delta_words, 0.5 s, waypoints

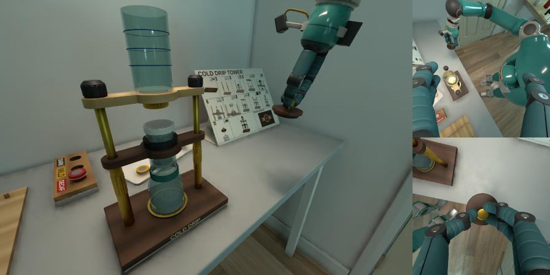R 168 65 338, -19 97 14, 59 0 81, 8, tips 0 -13 144, 12 10 145, -12 14 146. L -125 -328 165, 69 72 -6, 9 -17 -98, 126, tips 0 75 145, 12 -74 147, -12 -74 147. Base. Head -9 24. Camera 1052, 0 41 91, 100 0 0

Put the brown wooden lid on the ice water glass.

R left 1 up 1 near 1 tipaway 0 close 8t500510496i500496498m500490496 L left 1 up 1 near 2 tipaway 0 B496502515
